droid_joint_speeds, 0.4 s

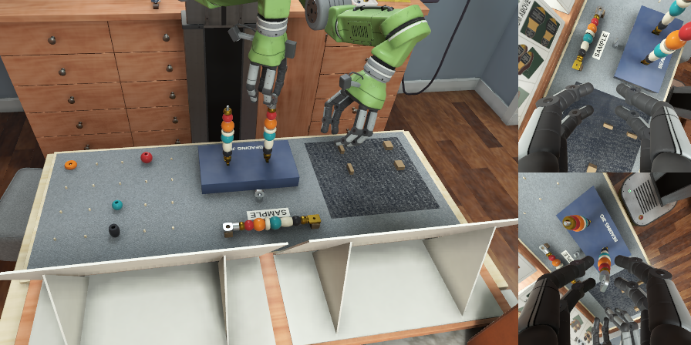R joints -29 9 84 22 64 -153 -56, 508 35 237, 0 0 -100, -86 51 0, 28, tips 18 -22 147, 18 22 146, -18 22 147, -18 -22 147. L joints 11 6 62 45 78 -136 70, 593 188 179, 15 -40 -90, -94 -34 0, 31, tips 18 23 147, 18 -23 147, -18 -24 146, -18 24 147. Torso joints 811. Base. Camera 1249 -132 757, -69 16 -71, 16 99 6

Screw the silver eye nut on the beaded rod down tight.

[0.03, 0.19, -0.15, -0.08, -0.07, 0.09, -2.26, 0.78, 0.000, 0.000, 0.000, 0.000, 0.000, 0.000, 0.000, 0.000, 0.000, 0.000, 0.000, 0.000, 0.00, 0.00, 0.00, 0.00, 0.00, 0.00, 0.00, 0.75, 0.000, 0.000, 0.000, 0.000, 0.000, 0.000, 0.000, 0.000, 0.000, 0.000, 0.000, 0.000, 0.001, 0.000, 0.000, 0.000]
